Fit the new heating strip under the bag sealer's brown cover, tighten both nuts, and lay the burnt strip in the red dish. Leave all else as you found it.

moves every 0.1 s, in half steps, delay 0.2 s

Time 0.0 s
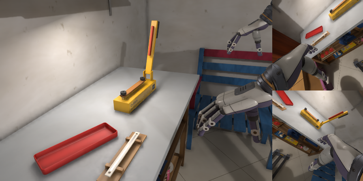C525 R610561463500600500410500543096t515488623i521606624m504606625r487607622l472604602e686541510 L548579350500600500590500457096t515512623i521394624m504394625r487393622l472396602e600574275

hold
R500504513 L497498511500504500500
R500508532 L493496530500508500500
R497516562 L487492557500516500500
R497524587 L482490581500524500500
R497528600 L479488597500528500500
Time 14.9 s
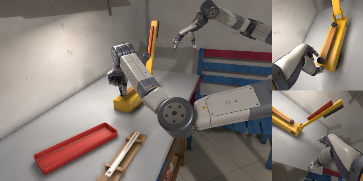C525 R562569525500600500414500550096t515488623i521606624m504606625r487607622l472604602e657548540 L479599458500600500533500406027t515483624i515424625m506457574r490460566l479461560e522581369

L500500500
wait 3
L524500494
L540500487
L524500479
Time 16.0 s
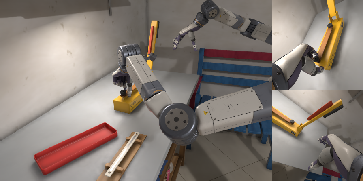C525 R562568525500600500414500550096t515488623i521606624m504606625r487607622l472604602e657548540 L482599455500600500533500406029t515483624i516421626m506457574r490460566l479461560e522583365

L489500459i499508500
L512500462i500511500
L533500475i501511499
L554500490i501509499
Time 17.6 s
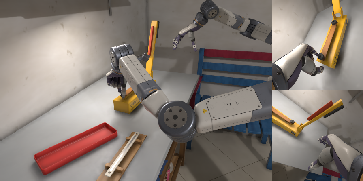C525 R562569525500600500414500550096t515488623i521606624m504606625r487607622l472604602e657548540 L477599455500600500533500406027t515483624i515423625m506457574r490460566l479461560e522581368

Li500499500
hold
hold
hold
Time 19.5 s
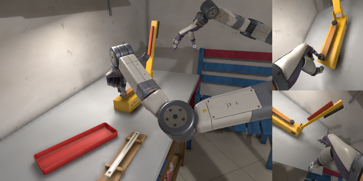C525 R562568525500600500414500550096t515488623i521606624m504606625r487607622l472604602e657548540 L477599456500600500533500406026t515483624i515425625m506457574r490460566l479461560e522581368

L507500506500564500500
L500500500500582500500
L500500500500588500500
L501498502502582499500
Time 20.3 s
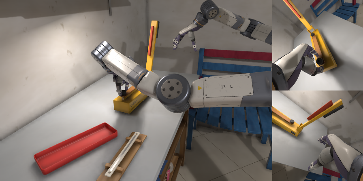C525 R562569525500600500414500550096t515488623i521606624m504606625r487607622l472604602e657548540 L479599459500600501450501413027t515483624i515424625m506457574r490460566l479461560e523566387

hold
hold
L501504502t500495500i500505500
hold
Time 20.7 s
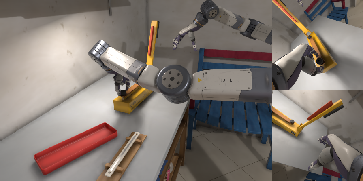C525 R562569525500600500414500550096t515488623i521606624m504606625r487607622l472604602e657548540 L479598458500600500446500416027t515483624i515424625m506457574r490460566l479461560e523564389

L501504502
Lt500497500i500505500
Lt500497500i500505500
hold
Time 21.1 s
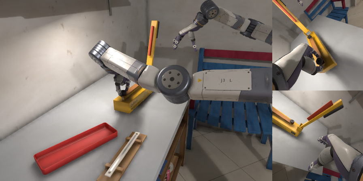C525 R562569525500600500414500550096t515488623i521606624m504606625r487607622l472604602e657548540 L479599459500600500446500416020t515478624i516429625m506457574r490460566l479461560e523564389

Lt500497500i500505500
Lt500497500i500505500
Lt500497500i500505500
L500500500500496500500t500499500i500503499
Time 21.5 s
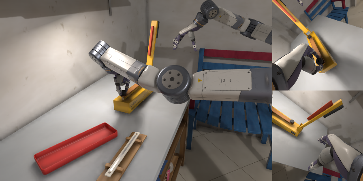C525 R562569525500600500414500550096t515488623i521606624m504606625r487607622l472604602e657548540 L479599459500600500446500416014t515475624i516434626m506457574r490460566l479461560e523565389

L498500501500470500500t500493499i501508498m500500498r500500498l500500498
L497500499500442500500t501487497i502512496m500500497r500500497
L499500498502426499500t501486496i502513496m500500497l501500497e489564418
L501500497502422499500t502485496i502514496m500500497r500500497l501499497
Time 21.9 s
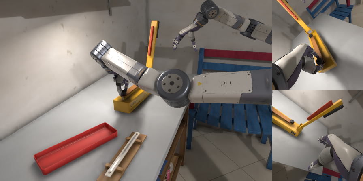C525 R562569525500600500414500550096t515488623i521606624m504606625r487607622l472604602e657548540 L479599459500600499463499407012t515474624i516436625m506457572r490460565l479461559e522570383

L502500499502422499500m500500497r500500497
L500500500500422500500m500500497r500500497l501500498
L500500500500422500500t504487497m500500497r500500497l500500498
L500500500500422500500m500500497r500500497l500500498
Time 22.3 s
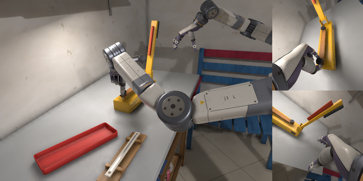C525 R562569525500600500414500550096t515488623i521606624m504606625r487607622l472604602e657548540 L479599459500600500514500401011t513473624i516436626m506457569r490460561l479460556e522579371

L500500500502420499500
L502500499499422498500t505487497m500500497r500499497l500499498
L502500499499422498500
L503500501500422500500
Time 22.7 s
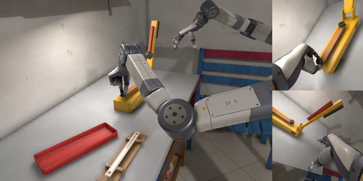C525 R562569525500600500414500550096t515488623i521606624m504606625r487607622l472604602e657548540 L479599459500600500563500422011t514473624i516436626m506457566r491460559l479460553e522582369

L503500501500422500500i501515495m500499498r499499499l500499499
L503500501499422498500
L501500502499420498500
L503500501497422499500t504487497i502514496r500499499
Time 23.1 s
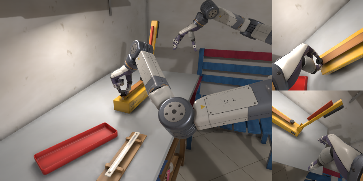C525 R562569525500600500414500550096t515488623i521606624m504606625r487607622l472604602e657548540 L479599458500600501593500464011t515473624i515436625m506456563r490459557l478459552e524583375

L503500501497422499500e515482565
L503500501499422498500
L501500502500420500500
L503502503499426498500
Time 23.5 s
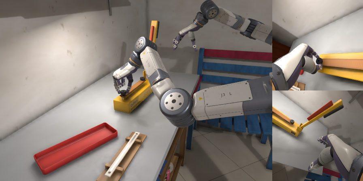C525 R562569525500600500414500550096t515488623i521606624m504606625r487607622l472604602e657548540 L479599458500600501599500516012t515473624i515437626m506456563r490458556l478458551e527580387

L503500503497452499500
L502500504497480499500
hold
hold
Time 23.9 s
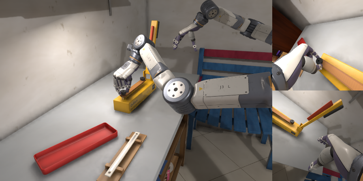C525 R562569525500600500414500550096t515488623i521606624m504606625r487607622l472604602e657548540 L479599458499600500587500549012t515473624i515436626m506456563r490458556l478458551e530577397

L501502502
L501500502
L501496502
L501492502
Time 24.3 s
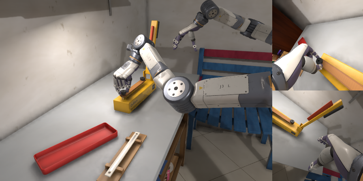C525 R562569525500600500414500550096t515488623i521606624m504606625r487607622l472604602e657548540 L479599458499600500587501549012t516473624i515436626m506456563r490458556l478458551e530577397

L501490502
hold
hold
L500500500
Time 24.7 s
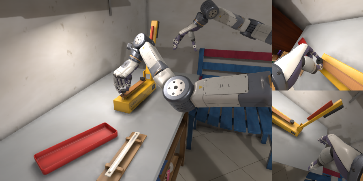C525 R562569525500600500414500550096t515488623i521606624m504606625r487607622l472604602e657548540 L479597459500600500587500549012t517473624i515436626m506456563r490458556l478458551e530576397

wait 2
L504488498500502500500t500486496m500499500r500499500l500500499e491486489
L508480494500506500500e481476475
L516480487502518499500e473484457
L523490482502530499500e474500444
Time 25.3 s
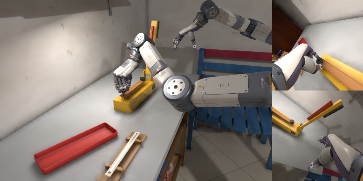C525 R562569525500600500414500550096t515488623i521606624m504606625r487607622l472604602e657548540 L479596459500600500588500548012t517473624i515436626m506455563r490457556l478458551e528573396

L527498478500538500500e477512436
L531502476500540500500e482520438
L534502477499540498500e486520441
L534500477499540498500
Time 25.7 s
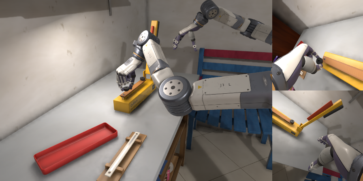C525 R562568525500600500414500550096t515488623i521606624m504606625r487607622l472604602e657548540 L484594455499600500596500530012t516473624i515436626m506455563r490457556l478458551e524575384

L534498477500540500500
L533500475500538500500
L533502475500538500500
L532502478500540500500
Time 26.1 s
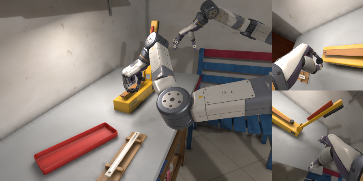C525 R562569525500600500414500550096t515488623i521606624m504606625r487607622l472604602e657549540 L491594450499600500600501502012t516473624i515436626m506455563r490457556l478458551e522579373

L528504479499540498500
L526506480499540498500
L523512484500540500500
L522518486502538499500
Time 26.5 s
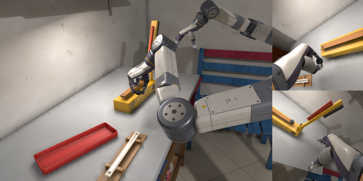C525 R562569525500600500414500550096t515488623i521606624m504606625r487607622l472604602e657549540 L497595446500600500597500476012t516473624i515436626m506455563r490457556l478458551e521581362

L523540484502528499500e508518451
L525564481500518500500
L520586485
L508590494
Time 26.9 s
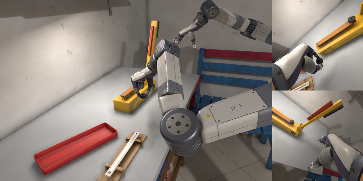C525 R562569525500600500414500550096t515488623i521606624m504606625r487607622l472604602e657549540 L502600443500600500589500454012t516473624i515436626m506455562r490457556l478458551e523585353

L502576499e522542486
L500558500499500498500
L500536500
L500522500
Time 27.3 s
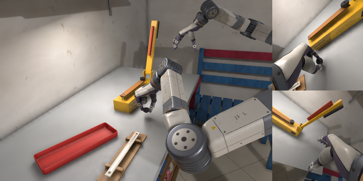C525 R562569525500600500414500550096t515488623i521606624m504606625r487607622l472604602e657548540 L503616441500600500588500452012t516473624i515436626m506455563r490457556l478458551e527593349

hold
hold
L500502500
hold
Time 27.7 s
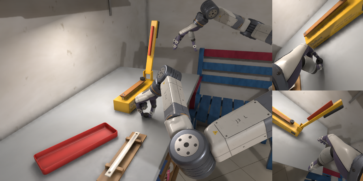C525 R562569525500600500414500550096t515488623i521606624m504606625r487607622l472604602e657548540 L503620441500600500588500452012t516473624i515436626m506455563r490457556l478458551e528594349

hold
Lt500493499i501508498
L500500500t500501500i500501500
Lt500502500i500498500
L500494500t500504500i500496500
L500478500t500509500i500488500m500500502r500501502l500501501
L498454501t500510500i500488500m500502506r500500504l501502505
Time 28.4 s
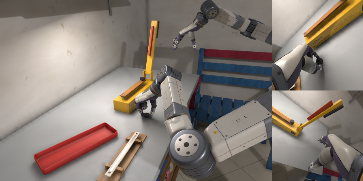C525 R562569525500600500414500550096t515488623i521606624m504606625r487607622l472604602e657548540 L503620441500600500588500452015t515475624i515435626m506455563r490457556l478458551e528594349

L499426503t500505500i500492500m500502507r500501504l500501504
L500406504m500502508r500503505l501502504
L500400520500504500500m500500506r500503504l500501504
L499408539500510500500r500501504l501501504
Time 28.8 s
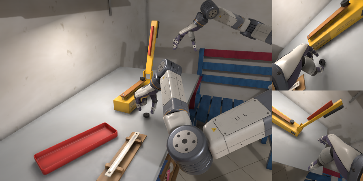C525 R562569525500600500414500550096t515488623i521606624m504606625r487607622l472604602e657548540 L503610442500600500588500452028t515484624i515423626m506457569r490458560l478460554e525589352

L499434564500520500500r500499503l500499503
L499462581500532500500m500500501r500500502l501500502
L499484596500538500500r500500502l500500501
L497496606501540502500
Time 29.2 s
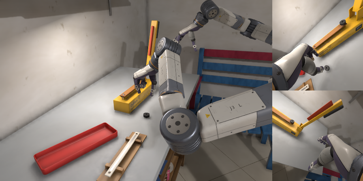C525 R562569525500600500414500550096t515488623i521606624m504606625r487607622l472604602e657548540 L503594450500600500583500444028t515483624i515423626m506457573r490459565l479461559e522582364

L497500612501540502500e505474578
L498502614502540499500
L498500614502538499500
L499500611503538501500
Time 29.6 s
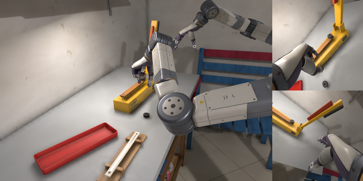C525 R562569525500600500414500550096t515488623i521606624m504606625r487607622l472604602e657548540 L503592471500600499565499424027t515483624i515423626m506457574r490460566l478461559e523577379

L498500603501536502500
L498502592503532501500
L498502572503524501500
L498500553503518501500
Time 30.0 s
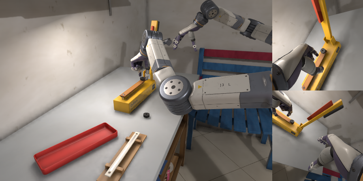C525 R562569525500600500414500550096t515488623i521606624m504606625r487607622l472604602e657548540 L503592492501600499544499410027t515483624i515423626m506457574r490460566l478461559e528571397

L499500529
hold
hold
hold
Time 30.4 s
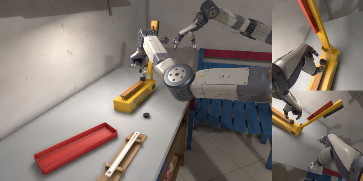C525 R562569525500600500414500550096t515488623i521606624m504606625r487607622l472604602e657548540 L502592502500600500534500406027t515483624i515423626m506457574r490460566l478461559e531568403

hold
hold
hold
L498514501498502501500
L496528500
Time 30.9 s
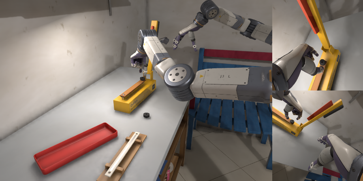C525 R562569525500600500414500550096t515488623i521606624m504606625r487607622l472604602e657549540 L502592502500600500534500406027t515483624i515423626m506457574r490460566l478461559e531568403

L498536501
L500532500
L500520500
hold
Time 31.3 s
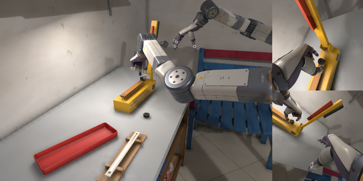C525 R562569525500600500414500550096t515488623i521606624m504606625r487607622l472604602e657549540 L502598502500600500533500406027t515483624i515423626m506457574r490460566l478461559e532571403

hold
hold
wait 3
L526502494
L542502487
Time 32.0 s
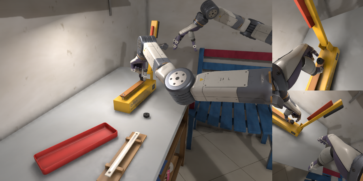C525 R562569525500600500414500550096t515488623i521606624m504606625r487607622l472604602e657549540 L502599502500600500533500406027t515483624i515423626m506457574r490460566l478461559e532572403

L524504479
L485502476
L464500476
L463502474
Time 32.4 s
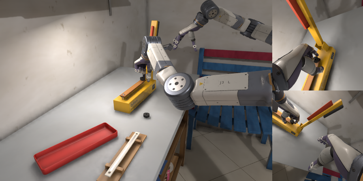C525 R562568525500600500414500550096t515488623i521606624m504606625r487607622l472604602e657549540 L506599499500600500533500406028t515483624i516421626m506457574r490460566l478461559e530575399

L473502466i499506499
L490500461i499509499
L512500462i500510499e484510463
L532500473i501510499
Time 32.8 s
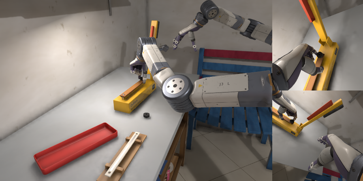C525 R561569525500600500414500550096t515488623i521606624m504606625r487607622l472604602e657549540 L501600493500600500533500406030t515483624i514419625m506457574r490460566l478461559e528576394

L554500490
L560500507
L527500538i500497501
L486500560i500496501
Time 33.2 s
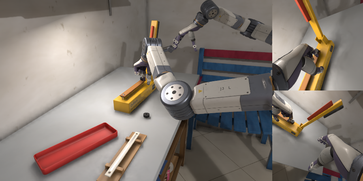C525 R562569525500600500414500550096t515488623i521606624m504606625r487607622l472604602e657549540 L509599490500600500533500406025t515483624i515428625m506457574r490460566l478461559e527578390

L464500548
L460500513
L460500487i499495500
L459500474i498497500
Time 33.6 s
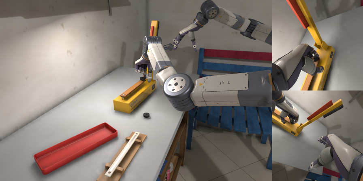C525 R562569525500600500414500550096t515488623i521606624m504606625r487607622l472604602e657549540 L506599499500600500532499405026t515482624i516425626m506457574r490460566l478461559e530575398

L470502465i498503499
L489500459i499507500
L512500462i500509499
L531498472i501509500
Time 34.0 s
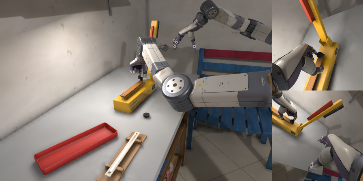C525 R561569525500600500414500550096t515488623i521606624m504606625r487607622l472604602e657549540 L501600493500600500533500406030t515483624i514417625m506457574r490460566l478461559e528575394

L554500488i501509499
L561500507
L530500540i501501500
L487500562i501497501
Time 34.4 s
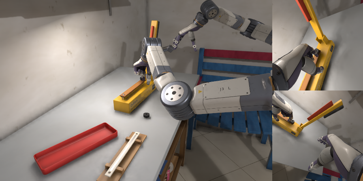C525 R562569525500600500414500550096t515488623i521606624m504606625r487607622l472604602e657549540 L509599490500600500533500406026t515483624i515427625m506457574r490460566l478461559e527579390

L463500546i500497501
L460500513
L459500485i499496500
L460500471i499498500
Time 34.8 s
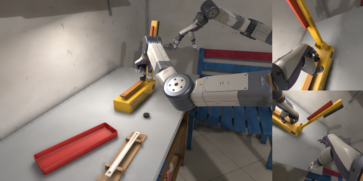C525 R562569525500600500414500550096t515488623i521606624m504606625r487607622l472604602e657549540 L506599499500600499532499405027t515482624i516425626m506457574r490460566l478461559e530575399

L472502464
L492500460i499507500e483508459
L513500464i500508499
L531500472i500509499
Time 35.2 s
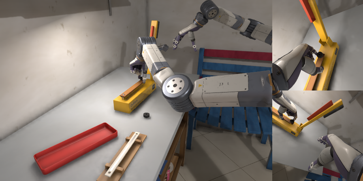C525 R561569525500600500414500550096t515488623i521606624m504606625r487607622l472604602e657548540 L501599493500600500533500406030t515482624i514417626m506457574r490460566l478461559e528575394

L553500486i501509499
L563500506i502506500
L533500538i501502500
L489500561i501498501
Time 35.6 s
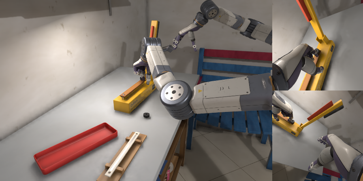C525 R562569525500600500414500550096t515488623i521606624m504606625r487607622l472604602e657548540 L509599490500600500533500406026t515483624i515427625m506457574r490460566l478461559e527578390

L461500547i500497501
L460500513i500496501
L461500484
L460500471i498498500
